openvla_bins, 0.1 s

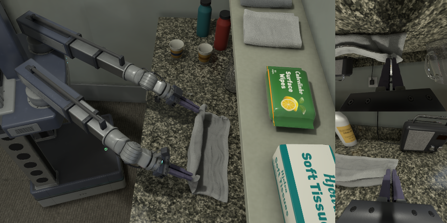R 78 238 1154, 85 41 34, -14 79 -59, 4. L 122 -11 1342, 83 46 32, 21 -79 58, 4. Camera 1174, -1 -60 -80

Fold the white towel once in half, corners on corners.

141 134 132 129 119 132 17 139 134 132 130 119 132 18
